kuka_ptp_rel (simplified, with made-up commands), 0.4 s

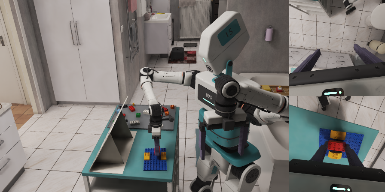R joints 100 32 -110 110 -87 74 -74, 406 -112 58, 0 0 -100, 48 88 0, 62. L joints 149 54 -123 75 -63 115 -92, 420 421 399, 0 0 -100, -94 34 0, 128. Torso joints 387. Base. Camera 971 1015 1016, -37 -82 -44, -90 43 -6

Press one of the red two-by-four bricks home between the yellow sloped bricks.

R: PTP_REL {A1 -0.39, A2 -0.21, A3 -0.13, A4 -0.19, A5 -0.31, A6 -0.21, A7 -0.42}
R: GRIP(52.5)
